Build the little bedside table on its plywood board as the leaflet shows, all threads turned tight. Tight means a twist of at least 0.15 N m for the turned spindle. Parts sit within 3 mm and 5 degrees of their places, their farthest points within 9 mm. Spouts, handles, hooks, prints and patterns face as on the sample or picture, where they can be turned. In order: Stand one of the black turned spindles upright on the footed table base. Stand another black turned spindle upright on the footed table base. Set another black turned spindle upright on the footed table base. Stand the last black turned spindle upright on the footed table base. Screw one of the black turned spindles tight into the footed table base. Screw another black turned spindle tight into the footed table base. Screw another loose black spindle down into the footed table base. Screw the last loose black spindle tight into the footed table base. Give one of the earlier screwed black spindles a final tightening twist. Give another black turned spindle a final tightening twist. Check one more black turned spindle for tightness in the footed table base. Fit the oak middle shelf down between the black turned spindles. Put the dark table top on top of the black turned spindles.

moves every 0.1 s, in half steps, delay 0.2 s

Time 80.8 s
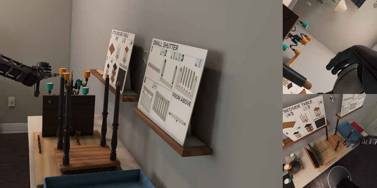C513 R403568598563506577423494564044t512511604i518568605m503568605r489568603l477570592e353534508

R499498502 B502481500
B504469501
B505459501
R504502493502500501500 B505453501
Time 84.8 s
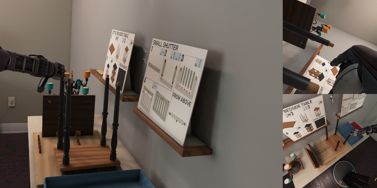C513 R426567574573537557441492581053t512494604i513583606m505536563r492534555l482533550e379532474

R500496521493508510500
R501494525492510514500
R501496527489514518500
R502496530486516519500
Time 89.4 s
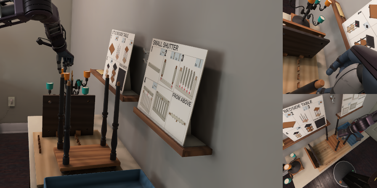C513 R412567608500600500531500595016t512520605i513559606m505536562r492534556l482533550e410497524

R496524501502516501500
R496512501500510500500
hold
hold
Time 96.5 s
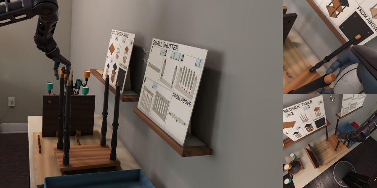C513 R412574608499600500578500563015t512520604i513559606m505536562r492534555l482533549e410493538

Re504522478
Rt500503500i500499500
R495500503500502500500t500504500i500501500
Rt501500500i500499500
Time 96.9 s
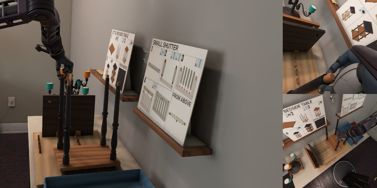C513 R412574608499600500545500589008t513525604i513555605m505537563r492534556l482532550e411497528

R496500501500508500500t501505499i501494499m500500499r500500499
R498500501500538500500t501510497i501489497m500500497r500500497l500500498
R498500501500570500500t501512496i502487496e508516531
R497498503500590500500m500500497l501500498
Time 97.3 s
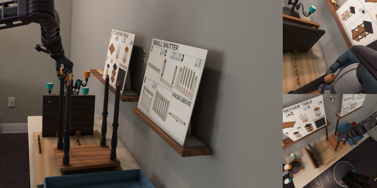C513 R412574608499600500547500588007t513526604i513555605m505537563r492534555l482532550e411499528

R497498503498594499500t502512496i502487496m500500497r500500498l501501498e501490577
R497500503498596499500r500500498e488464601
R498498501499594498500m500500497r500500498l500500498e470434614
R498498501499596498500e459432615
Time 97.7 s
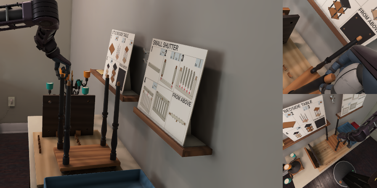C513 R412574608499600501585501552005t512527604i513554605m505537559r492534553l483533547e413501537

R498498501499594498500m500500497r500500498l500500498e451442607
R500498500500596500500e448454598
R500498500500590500500e455472581
R500498500500560500500t503513496m500501498r500501498l500501499
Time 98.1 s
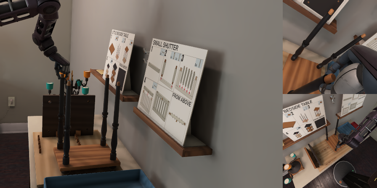C513 R412574608500600500600500492005t512527604i513553605m505537556r492533550l482533545e406490559

R498498499
hold
hold
Ri501489497r499501499l500501499
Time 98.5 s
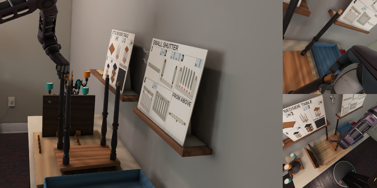C513 R412574608500600500587500451006t512527604i513553605m505538553r492534548l482534544e400486569

Rt501507498i501494498r500501500
Rt499500500i501500500r500499500l500500501
R498500499500478500500t500498500i501502500r500499500l500499501
R498500499501444498500t500496500i500504500
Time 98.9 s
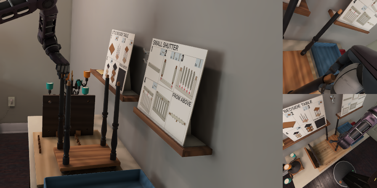C513 R412574608500600500587500451006t513526604i513553605m505538553r492535547l482535543e400486569

R498500499500418500500t500496500i499504500
R496500499500406500500i500502500e532508424
R496500499500406500500t500497500i500501500m500499502r500500502l500500501e540524407
R498500501502404501500i500501500m500499506r500499503l501499503e539532399
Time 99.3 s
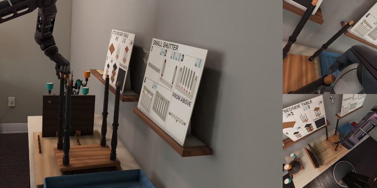C513 R412574608500600500598500480012t512522604i513557605m505538553r492534548l482534544e401485564

R498500501502404501500m500498506r500500506l500499502e532536395
R498498501500404500500m500499506e526542393
R496498501500406500500t500505500i499496500m500500505r500500505l500500504e517540401
R498498501500406500500e509532417
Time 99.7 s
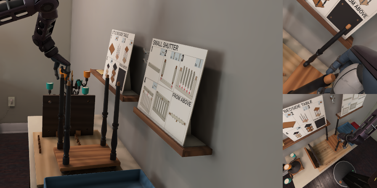C513 R412574608499600500590500543015t512520604i513558605m505536558r492533551l482533546e409490546

R498500501502426499500t500505500i500496500e504524441
R499498502502460499500t500504500i501500500e502520469
R498500501500488500500t500504500i500501500
Rt500504500
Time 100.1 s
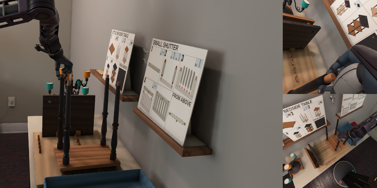C513 R412574608500600500550500587009t512524604i512556605m505536562r492533556l482533550e411496530

R497500503500502500500t500501500i499499500
Rt501504499i501494499m500500499r500501499
R498500501500522500500t501509497i501489497m500500497r500500498l500500498
R498500501500554500500t502513495i502487496r500500497l501500498
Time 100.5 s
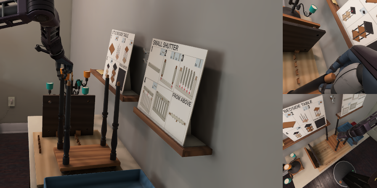C513 R412574608500600500545500589007t512527605i512557605m505536563r492533556l482533550e411498528

R497500503500582500500m500500497
R497498503500592500500t502513496i502487496m500500497r500500497l501501498e504504566
R497498503500596500500e494474590
R497498503498594499500m500500497r500500498l500500498e478444608
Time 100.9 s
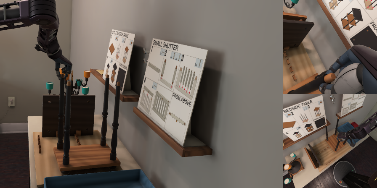C513 R412574608499600501570500572005t512528604i513554605m506536560r492533553l482533548e412501532

R498498501498596499500r500500498l500500498e469442612
R499498502498596499500e456440614
R500498500498596499500m500500498r500500498l500500498e450450604
R500498500499596498500e446458597
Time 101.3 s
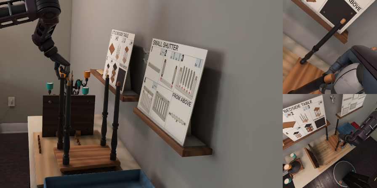C513 R412574608499600501599501516005t511527604i513554605m506537556r492533551l482534546e409494551

R499498502499576498500t502507498i501494499m500500499e460478570
Rt500501500i500501500m500500501r500500501l500500501
R500498500500492500500t500498500i500502500
R501498498500446500500t501496500i500504500
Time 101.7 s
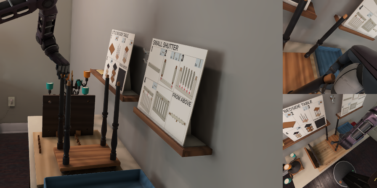C513 R412574608500600500590500456005t511527604i513554605m506537554r492533549l482534544e400486569

R499500498500418500500t501496500i500504500
R496500499499406502500i500502500e534508422
R496500501500404500500e543524404
R496500501502404501500t501498500m500500503r500500502l500500501e541532397
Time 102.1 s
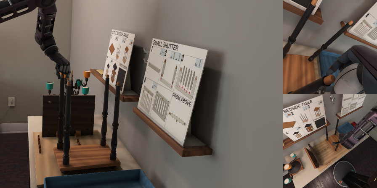C513 R412574608500600500598500480012t511523605i513557605m506537555r492533550l482534545e401484565

R498500499502404501500t501498500i500501500m500500505e535544389
R498500499500406500500t501498500m500500505l500500501e526542391
R498500499500406500500t501506500i500496500m500500504r499501504l500499504e517540403
R496498501500406500500t501506500i500496500e509534415
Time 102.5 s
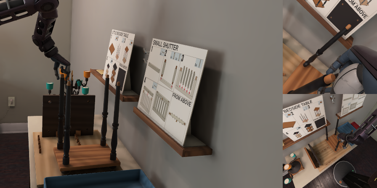C513 R412574608499600500590500543014t512521605i513558605m506536558r492533551l482534546e409490546

R497498503502424501500i500496500e505530437
R499498504502460501500t500505500i499500500r500500501
Rt500504500i500501500
R496500501500500500500t500502499i501497499
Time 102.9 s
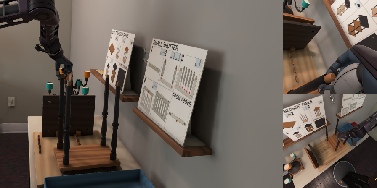C513 R412574608500600500550500587008t513526605i513556605m506536562r491534555l482533550e411497530

Rt500506497i501492498m500500499r500500499l501500499
R498500501500504500500t501511496i502487497m500500497r500500497l501500498
R499500502500522500500t501513496i502487497
R498500501500554500500m500500497l501500498
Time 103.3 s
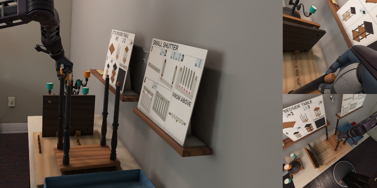C513 R412574608499600500545500589006t513527604i513555605m506536562r491534555l482533550e411497528

R498500501500582500500i501488496m500500497r500500498l501500498e509518542
R497498503498594499500t502512496r500500498e506502568
R499498504498596499500m500500497r500500498l500500498e497484586
R498500501498596499500e484462601
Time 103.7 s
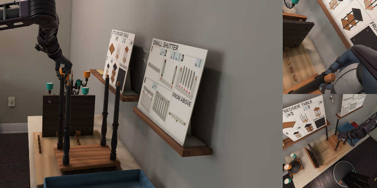C513 R412574608499600501570500572005t512528604i514554605m506536558r492534552l483533547e412500532

R498500501501596498500t503513496m500500497r500500498l500500498e466440613
R498498499499594498500e453432616
R500498500498596499500e447444608
R500498500498596499500i502490497m500501499r500501498l500501499e449462594
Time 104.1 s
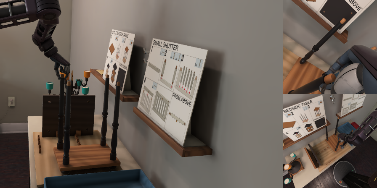C513 R412574608499600501599501516005t512527604i513553605m506536555r492534550l482533545e410494550

R498498499501576498500e460480568
R498498499501542498500
R498498499500514500500
hold
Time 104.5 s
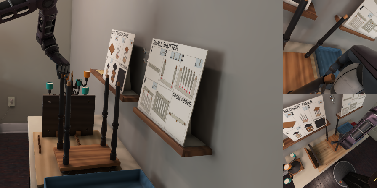C513 R412574608500600500590500457006t512527604i513553605m506537553r492534548l482534544e400486568

hold
R500500500500498500500t503510497i501492498r500501499l500501500
R500500500500492500500t501503499i500497499r500501500
R500500500500462500500t500499500i500501500r500499500l500499500
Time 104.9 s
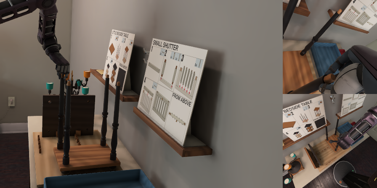C513 R412574608500600500587500451006t512527604i514553605m506537553r492534548l482534544e400486570

R498500499500430500500t500497500i500503500r500499500l500499500
R499500498500410500500t500496500i500505500e525496434
R497500497500404500500i500504500e542522408
R496500499500404500500t500497500i500501500r500500501e548540395
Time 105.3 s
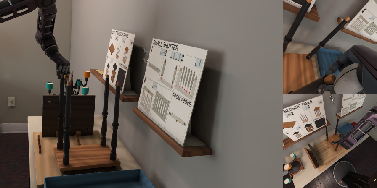C513 R412574608500600500596500472009t512524604i514555605m506537553r492534548l482534543e401485566

R498500501502406501500t500497500i499500500m500499504r500500503l500500501e538538394
R498500501502406501500i499500500m500499506r500499503l501499504e527536395
R498498501500404500500t500505500i499497500m499499509r500500507l501499506e521540396
R496498501500404500500t501505500e511534408
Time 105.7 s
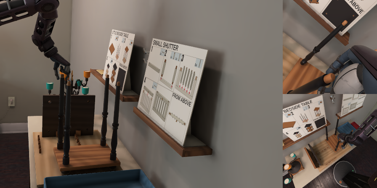C513 R412574608500600500594500535014t512521604i513558605m506537554r492534549l482533544e408490548

R498500501500412500500i500496500l500500503e506530427
R499500502502442501500t500504500i500496500m500501501
Rt500504500i500501500e503518476
Ri500501500
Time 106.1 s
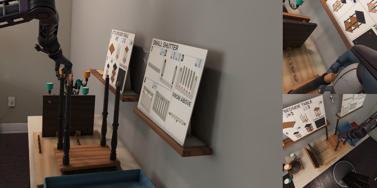C513 R412574608499600500554500584009t513525604i512556605m505536562r492534555l482532549e411496531

R495498503500502500500t500502499i501496499
Rt501507498i502490498m500500498r500500498l500501499
R498500501500508500500t501512496i502486496m500500497l501500498
R498500501498538499500t501513496r500500497
